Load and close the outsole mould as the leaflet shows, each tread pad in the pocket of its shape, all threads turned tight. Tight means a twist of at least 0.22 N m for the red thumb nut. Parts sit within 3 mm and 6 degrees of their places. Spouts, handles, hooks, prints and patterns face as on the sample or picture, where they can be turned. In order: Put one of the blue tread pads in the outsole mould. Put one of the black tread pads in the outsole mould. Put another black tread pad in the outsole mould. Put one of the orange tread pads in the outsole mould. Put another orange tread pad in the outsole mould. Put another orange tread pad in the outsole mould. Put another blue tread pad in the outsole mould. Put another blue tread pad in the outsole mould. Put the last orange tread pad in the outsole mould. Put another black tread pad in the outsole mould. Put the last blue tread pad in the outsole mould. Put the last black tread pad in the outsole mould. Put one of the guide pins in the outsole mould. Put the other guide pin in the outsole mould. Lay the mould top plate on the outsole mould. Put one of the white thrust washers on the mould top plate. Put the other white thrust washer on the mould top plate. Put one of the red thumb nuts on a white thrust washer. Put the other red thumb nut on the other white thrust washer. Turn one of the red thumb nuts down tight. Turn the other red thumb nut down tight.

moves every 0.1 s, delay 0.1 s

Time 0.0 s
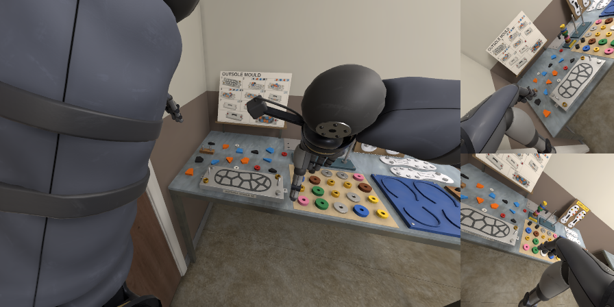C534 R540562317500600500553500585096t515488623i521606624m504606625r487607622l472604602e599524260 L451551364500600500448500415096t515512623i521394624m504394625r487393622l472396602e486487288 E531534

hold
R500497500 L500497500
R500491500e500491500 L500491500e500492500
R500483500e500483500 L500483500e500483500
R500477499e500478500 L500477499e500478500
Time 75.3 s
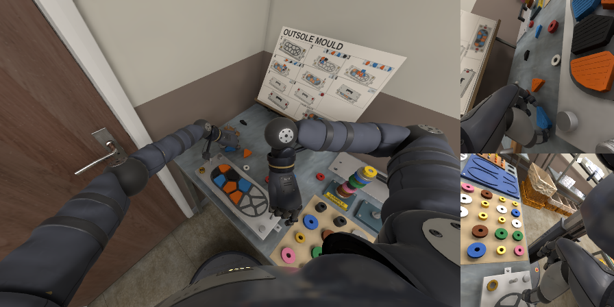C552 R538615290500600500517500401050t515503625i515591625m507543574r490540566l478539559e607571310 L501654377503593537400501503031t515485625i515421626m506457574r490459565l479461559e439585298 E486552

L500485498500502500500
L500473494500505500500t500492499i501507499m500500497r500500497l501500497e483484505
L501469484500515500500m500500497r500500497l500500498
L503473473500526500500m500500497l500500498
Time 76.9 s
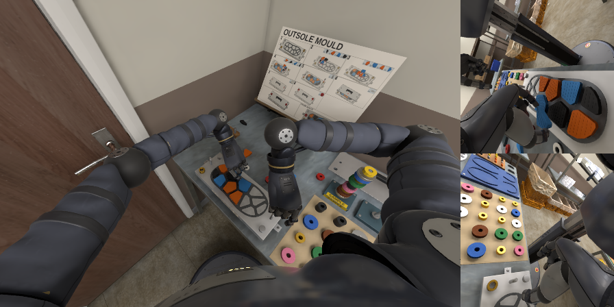C552 R538615290500600500517500401050t515503625i515591625m507543574r490540566l478539559e607571310 L509640334538593502491501600029t515484624i515422625m506456565r490458557l478459552e443579300 E486552

L508500467499533500500e520497501
L508500467499533500500
L507501468500532501500
L507503471500529501500
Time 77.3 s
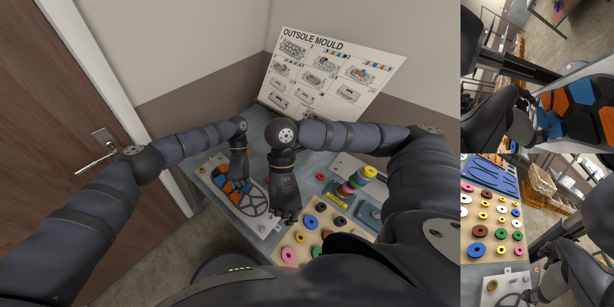C552 R538615290500600500517500401050t515503625i515591625m507543574r490540566l478539559e607571310 L511640321535593486533502594029t515484624i515422625m506456565r490458557l478459552e450577301 E486552

L505506478500522500500
L503508486500514500500
L501506493499507500500
hold
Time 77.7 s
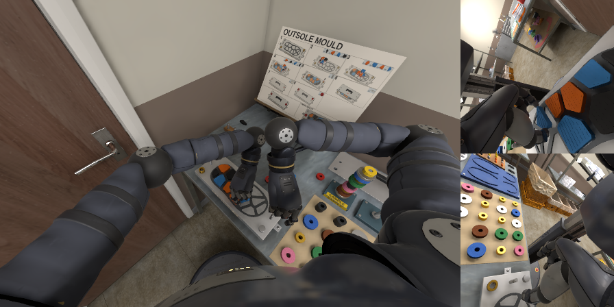C552 R538615290500600500517500401050t515503625i515591625m507543574r490540566l478539559e607571310 L514642309526593474568501574029t515484624i515422625m506456565r490458557l478459552e456578300 E486552

hold
hold
L501505499501499501500
L501510499502498501500
L500510499501498501500
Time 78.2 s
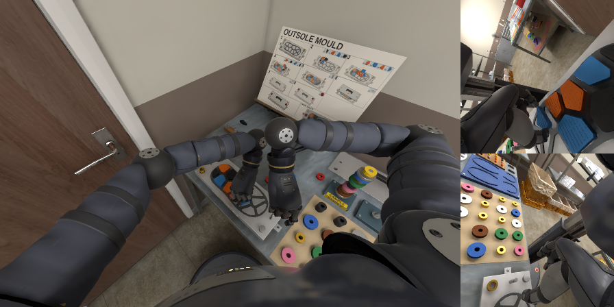C552 R538615290500600500517500401050t515503625i515591625m507543574r490540566l478539559e607571310 L514643308526593473569502573029t515484624i515422625m506456565r490458557l478459552e457579299 E486552

L499507500e501509496
L500504500
hold
hold
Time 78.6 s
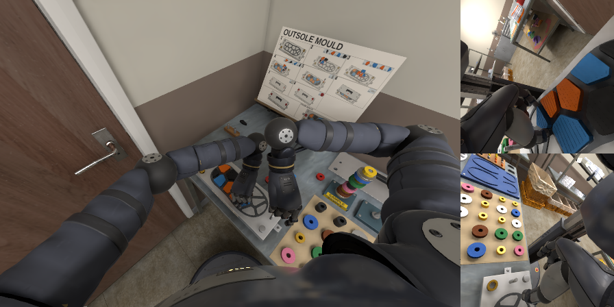C552 R538615290500600500517500401050t515503625i515591625m507543574r490540566l478539559e607571310 L514646308525593474567502574029t514484624i515422625m506456565r490458557l478459552e457582298 E486552

hold
Lt501497500i500504500
R500499502500501500500 Lt500501500i500501500
R501495509500507500500 L500500500t500502500i500499500
R502491518500514500500 L500499500500499500500t500503500i500497500
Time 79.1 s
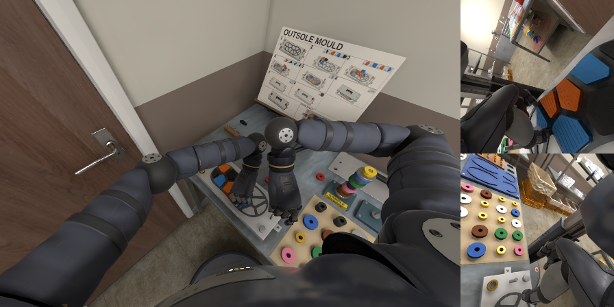C552 R538615291500600500515500401050t515503625i515591625m507543574r490540566l478539559e607571310 L514647308525593475567502574030t514484624i515421625m506456565r490458557l478459552e457582298 E486552

R503492528500521500500 L500493500500500500500t500504500i500496500
R503496535500527500500 L500488501500500500500i500496500
R504499539500530500500 L501487507500493500500t500503500m500501504r500501502l500500502
R504500541500531500500 L502489515500485500500t501502500m500500506r500501504l500500503
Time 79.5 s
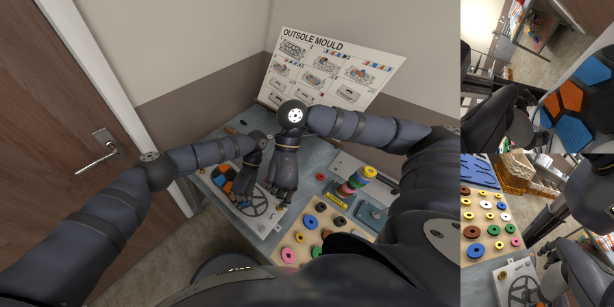C552 R539612304500600500481500402050t515503625i515591625m507543574r490540566l478539559e612568306 L514643308526593475566501575036t514488624i515417625m506456565r490458557l478459552e456581299 E486552

R504500542501531500500e512491489 L502493522500478500500m500500506l501502505
R504499542501531500500 L502497527499473500500m500500505r501502504l500501503
R504499541501531500500 L502499529500470500500m500501504r501502503
R504500541501531500500 L503500529500470499500r500501503l500500502
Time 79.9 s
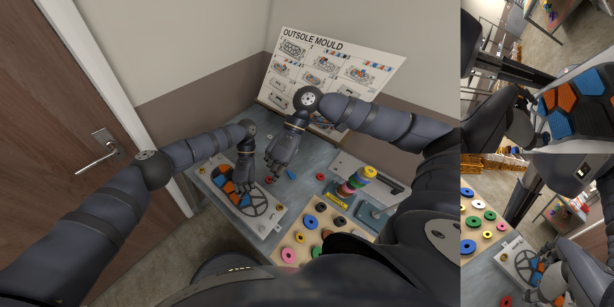C552 R541612322500600500439500421050t515503625i515591625m507543574r490540566l478539559e617565301 L515641319532593485537502593038t515490624i515417625m506456572r490460562l478460557e455580299 E486552

R504500541501532500500 L503500530500470499500r500499503l501501503e492499500
R504500541500532500500 L503500530500470499500e492498502
R504500541500531500500 L504499530501469500500
R504499541501531500500 L504500529501469500500
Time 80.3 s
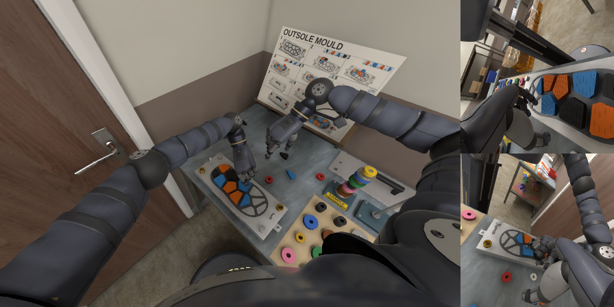C552 R543612340500600499409500458050t515503625i515591625m507543574r490540566l478539559e619564299 L517640332536593501492502600038t515490624i515417625m506457574r490460565l479461560e452580300 E486552

R503499541501531500500 L504500529501470499500
R503500540501531500500e500495501 L504500530501470499500
R504500540501531500500 L504500530500470499500
R504500541501531500500 L505500530500470499500
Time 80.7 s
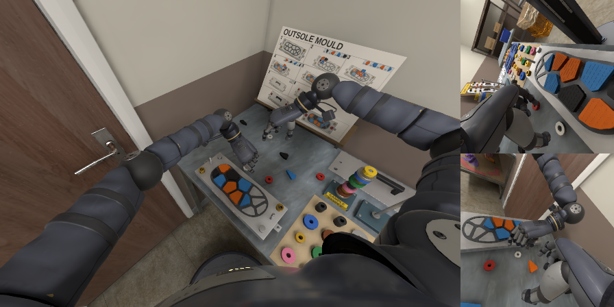C552 R545612357500600499400500503050t515503625i515591625m507543574r490540566l478539559e619563299 L519641346532593517449502586038t515490624i515417625m506457574r490460566l479461560e449581300 E486552

R503501539501530500500 L505500530501470500500
R502503536501528500500 L505500530501469500500e493499501
R502506528501521500500 L505501530501469500500
R501508518501514500500 L505504529501471500500
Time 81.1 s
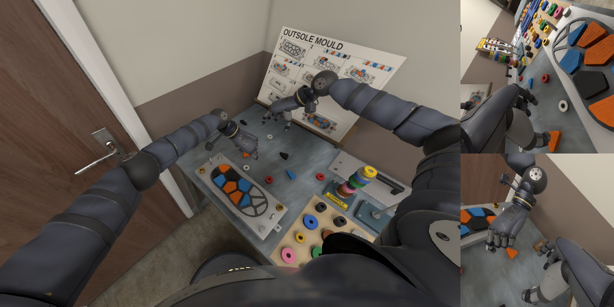C552 R546613374500600500410500544050t515503625i515591625m507543574r490540566l478539559e617563302 L521641359521593529416502555038t515490624i515417625m506457574r490460566l479461560e447582299 E486552

R500506508501508500500 L506509526501474500500
R500503502 L505513523501477500500
L504516515502484500500
L502517508501492500500
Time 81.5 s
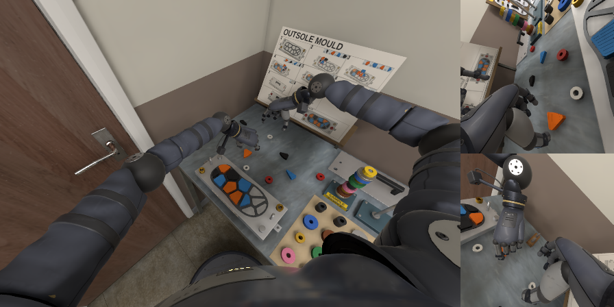C552 R547615377500600500415499553050t515503625i515591625m507543574r490540566l478539559e615564303 L522645371509593536402502520038t515490624i515417625m506457574r490460566l479461560e450582299 E486552

L501512503501497500500
hold
hold
hold
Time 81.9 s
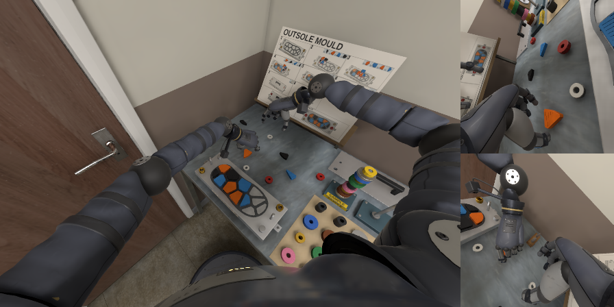C552 R547615377500600501415499553050t515503625i515591625m507543574r490540566l478539559e616564303 L523649372508593537401502516038t515490624i515417625m506457574r490460566l479461560e453584298 E486552

L500508500t500494500i500505500
L500514500
L501513499i500505500
L500507500t500496500i500505500
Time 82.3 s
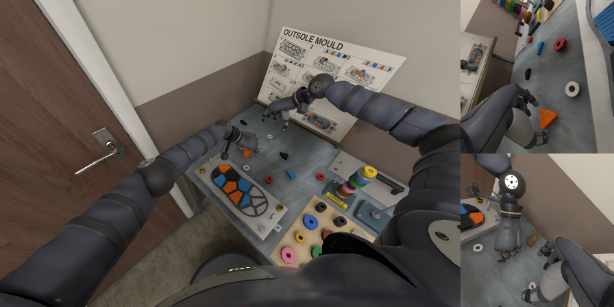C552 R547615377500600501415500553050t515503625i515591625m507543574r490540566l478539559e616564303 L523653372508593537401502516031t515485624i515421625m506457574r490460566l479461560e456585297 E486552

Li500505500
Lt500497500i500505500
L500500499t500497500i500505500
Lt501496500i500505500
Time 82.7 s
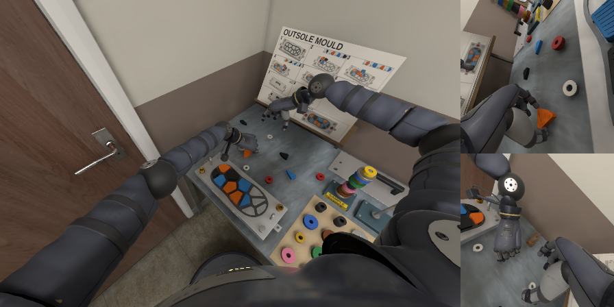C552 R547615377500600501415499553050t515503625i515591625m507543574r490540566l478539559e616564303 L523654372508593537401502516025t515482624i515426625m506457574r490460566l479461560e457586297 E486552

Lt500496500i500505500
Lt500501500i500501500
Lt500497500i500505499l500500499
Lt501494499i501507498m500500497r500500497l500500497
R498500501499501500500t500503500i500496500 L500498500t501493499l501500497
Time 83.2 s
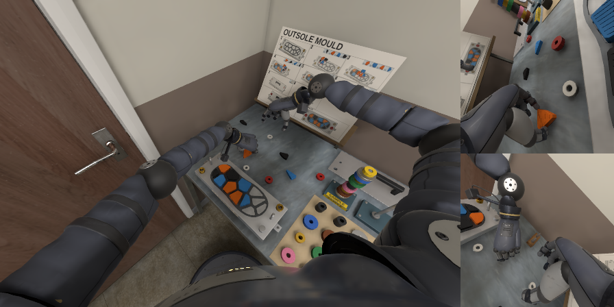C552 R547615377500600501415499553050t515503625i515591625m507543574r490540566l478539559e616564303 L523654372508593537401502516023t515481624i515428626m506457574r490460566l479461560e457586297 E486552

R488501504498506501500t500511500i500489500 L500487499500499500500t501492499i501507499m500500497
R476503507496511503500i500489500 L500475498500497500500m500500497r500500497l501499498e474489508
R468507510495515504500t500510500i500489500 L499473491500490500500m500500497l500500498
R467512513495518505500t500509500i500495500 L500477482500484500500t500493499m500500497r500500497l500500498
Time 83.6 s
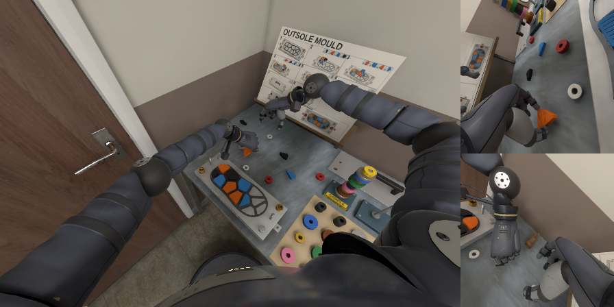C552 R541616379497600497420500560037t515511625i515582626m507543574r490540566l478539559e613565306 L523649371507593537401501514021t515480624i515430625m506457570r491460562l479461557e451584298 E486552

R469514514495518505500i500495500 L502482476499482500500m500500497r500500497l500500498e467483505
R474517514496518506500t500502500i500497500 L504487476499481499500e478485503
R477520516496518506500t500499500i500498500 L504492477499481499500e486487503
R479523517496518506500t500504499i500494499m500500499r500500499l501500499 L504496477499480500500m500499498r499499499l500499499
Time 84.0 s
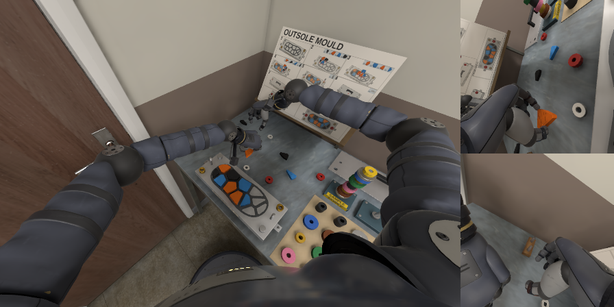C552 R528622384488599491438500579026t515519625i515575626m507543574r490540566l478539559e605569313 L523641363497593538401501489021t515479624i515430625m506457566r491460559l479460554e437577301 E486552

R478528524497522508500t500502500i500498500m500500501r501500500l501500500 L503498473499476500500
R479534530497526510500i500501500r500500501 L503499469500472499500
R483534535497528511500i500502500r500500501l500500501e468520511 L503499467501469499500t501493499r500499499l500499499
R489531538498528512500e467519510 L504499467500469500500
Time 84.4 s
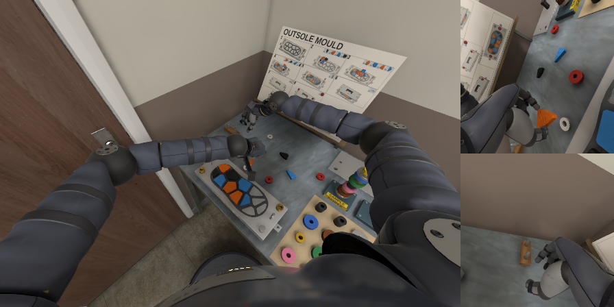C552 R518634395474596492467499594023t515520625i515572625m507543574r490540566l479539559e594576318 L524640351485593534410501456021t515479624i515430625m506456565r490459558l478459553e435578300 E486552

R496524542500529512500 L504499467500469500500
R503518545501529511500 L504500467500469500500
R508510546502527511500 L504500467500469501500
R511507544503525510500 L503500467500469501500
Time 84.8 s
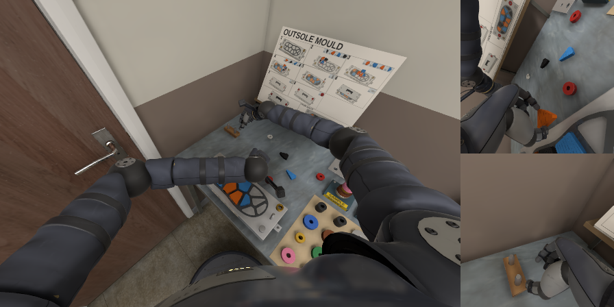C552 R515644413457590504508499600024t515520625i515573625m507543575r490540566l479539560e579584321 L524640337472593524439502421021t515479624i515430625m506456565r490458557l478459552e442587297 E486552

R512508535503519507500 L502501468500470501500e534513491
R509511523502512504500 L502503471499473501500
R506508512502507502500 L502503481499483501500
L501502492499493501500
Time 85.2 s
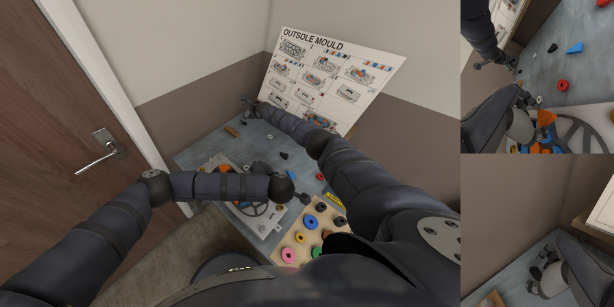C552 R519648427450585519533499594024t515520625i515573625m507543575r490540566l479539560e565587324 L525640324465593513473503404021t515479624i515430625m506456565r490458557l478459552e455593293 E486552

hold
hold
hold
R501507500t500506499i500496500
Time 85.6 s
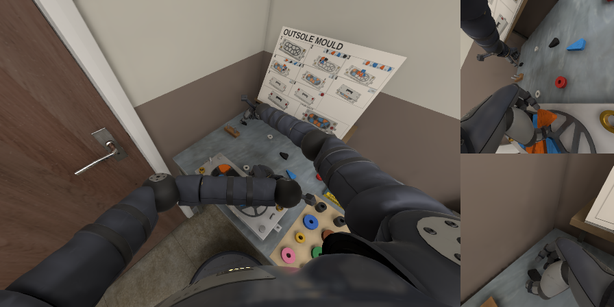C552 R520649429450584522537498593024t515520625i515573625m507543575r490540566l479539560e564587324 L525641321463593508483502401021t515479624i515430625m506456565r490458557l478459552e458594292 E486552

R501514500
R500513500499500500500t500506500i500496500
R500508500i500496500
Rt500503500i500496500
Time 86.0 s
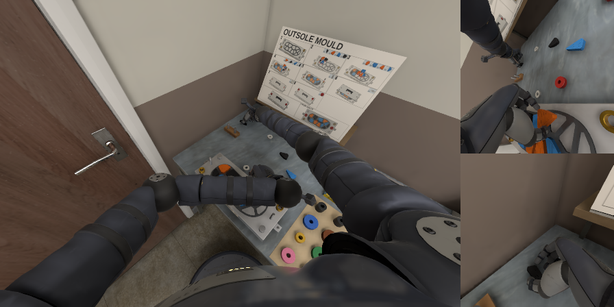C552 R520653429450584521537499593016t515526624i515570625m507543575r490540566l479539560e560588324 L525641321463593508483501401021t515479624i515430625m506456565r490458557l478459552e458594292 E486552

Rt500504500i500496500
R500500500t500505500i500496500
Ri500496500
Rt500502499i500498499m500500499r500500499
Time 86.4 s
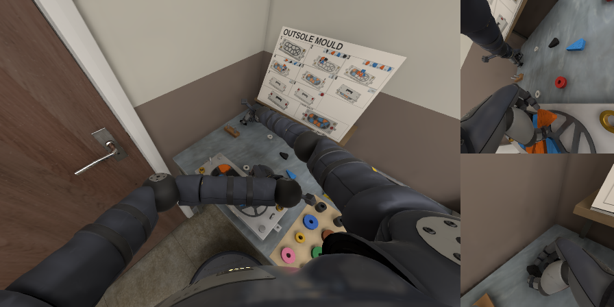C552 R520654429450584521537499593011t515529625i515566625m507543575r490540566l479539560e559588324 L525641321463593508483501401021t515479624i515430625m506456565r490458557l478459552e458594292 E486552

Rt500506498i501494498m500500497r500500497l500500498
R500498499l501500497
R500489497t500507499i501493499m500500497r500500497
R502480492500498500500m500500497r500500497l501501497
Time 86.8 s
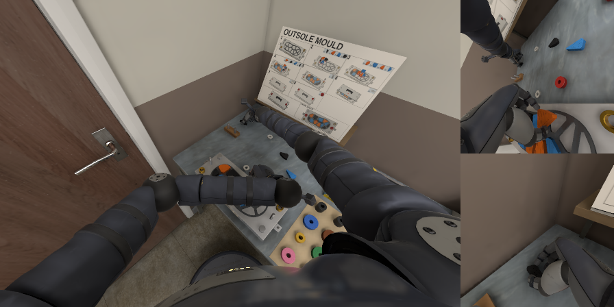C552 R520653429450584521537499593010t515529624i516565625m507543572r490540564l479539558e559588323 L525641321463593508483501401021t515479624i515430625m506456565r490458557l478459552e458594292 E486552

R505479479500494500500m500500497r500500497e549494493
R508484465500490500500m500500497r500500497l500500498e558495487
R511487455500488500500t501507498m500500497r500500497l500500498e561495481
R511485449500486500500e559492477
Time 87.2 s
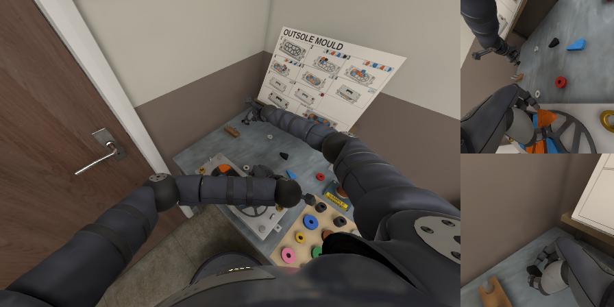C552 R522646418449584517528498596010t515529625i516565625m507543568r490540560l479540555e578587321 L525641321463593508483501401021t515479624i515430625m506456565r490458557l478459552e458594292 E486552

R511483446499485500500m500500497r500501498l500501498e555487475
R511481445499485501500e549483475
R511484447499486501500e543482475
R510487451500486500500m500501499r499501499e536482477
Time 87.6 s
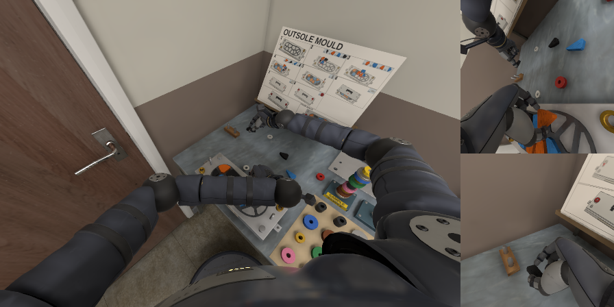C552 R527638395446584506508498600010t515530624i516565626m507543565r490541558l479541553e601582310 L525641321463593508483501401021t515479624i515430625m506456565r490458557l478459552e458594292 E486552

R508492459500488500500e527484481
R506496469499491500500
R503498481499494501500
hold
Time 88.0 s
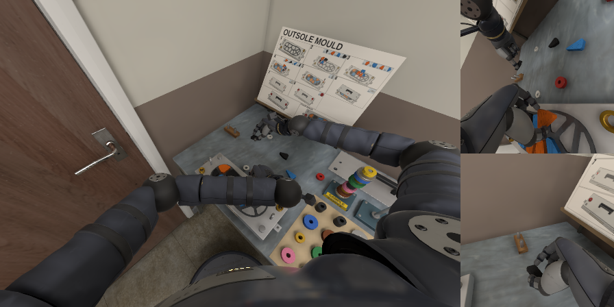C552 R531635379446584498493498600010t515530624i516565626m507544564r490541558l478541553e613576302 L525641321463593508483501401021t515479624i515430625m506456565r490458557l478459552e458594292 E486552

hold
R499500500
hold
Rt502506498r500501499
R498499501 L499499500 B500500499
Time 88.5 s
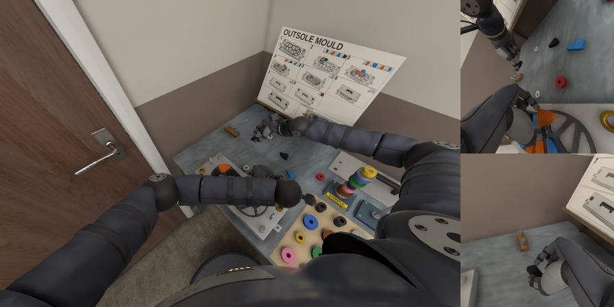C552 R531635378446584497492499600010t515530624i516565626m507544564r490541558l478541553e614575301 L525641321463593508483501401021t515479624i515430625m506456565r490458557l478459552e458594292 E486552

R496500501500499500500 L497499501501499500500 B500500496
R495500501 L496500501 B500500492
R495500501500499500500 L496500500500499500500 B500500487
R493499501500499500500 L495500500499498500500 B500500484
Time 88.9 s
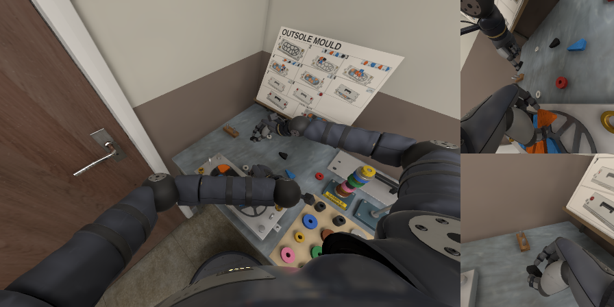C552 R529635378446584496491499600010t516530624i516565626m507544564r490542557l478541552e614575301 L524641321463593508484502401021t515479624i515430625m506456565r490458557l478459552e457594292 E486552

R489500501500498500500 L493500501500498500500 B500500481
R485500502500497500500 L491500502500497500500 B500500480
R482500502500497500500 L489500502500497500500 B500500479
R480499503500497500500 L487500502500497500500 B500500479
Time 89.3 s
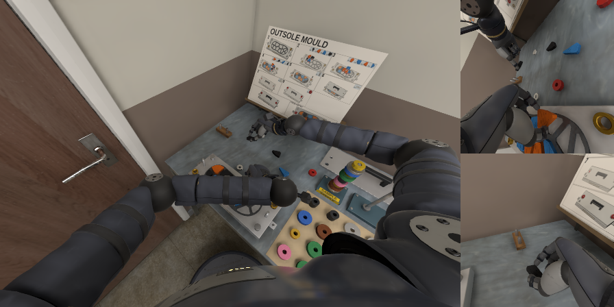C552 R525635379446584495488499599010t516530624i516565626m507544564r490542557l478541552e611576304 L521641322463593507487502401021t515479624i515430625m506456565r490458557l478459552e455595292 E486552

R479499502500496500500 L486500502500496500500 B500500479
R479499502501496500500 L487499502500496500500 B500500481
R480500502501497500500 L487500502500496500500 B500500483
R480500501500497500500 L487500501500497500500 B500500487
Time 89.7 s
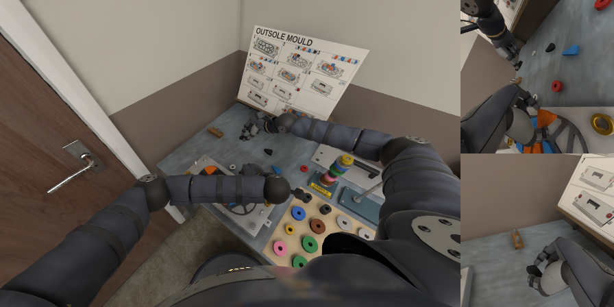C552 R516635380446584492483498598010t516530624i516565626m507544564r490542557l478541552e606578308 L516641322463593505493502400021t515479624i515430625m506456565r490458557l478459552e451596292 E486552

R482500501500497500500 L489500501500497500500 B500500490
R485500501500497499500 L490500501500497501500 B500500494
R488500500 L492500500
R491499500500498500500 L494500500500498500500
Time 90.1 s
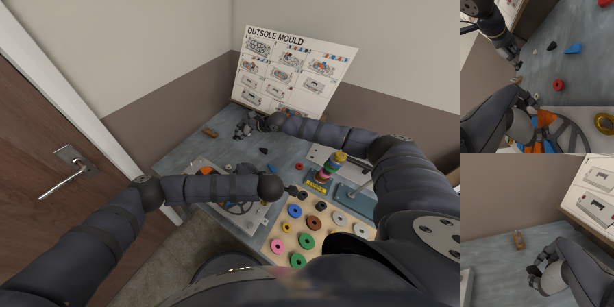C552 R509635380447584490478498598010t516530624i516565626m507544564r490542557l478541552e601580311 L511641323462593503497502400021t515479624i515430625m506456565r490458557l478459552e448596292 E486552

R493500500 L495499500
R496500500
L499500500
R499499500
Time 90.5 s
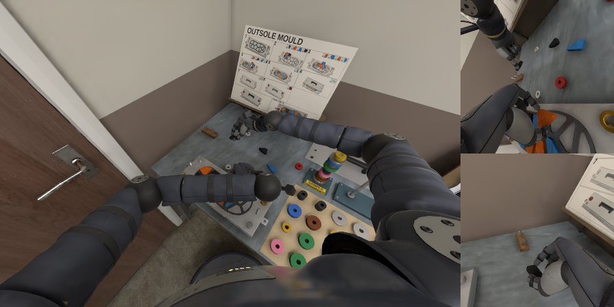C552 R506635381447584489476498597010t516530624i516565626m507544564r490542557l478541552e599581313 L509641323462593502499502400021t515479624i515430625m506456565r490458557l478459552e446597292 E486552

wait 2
R500500499
hold
R500500500 L500501498500498500500
L500505495500494499500
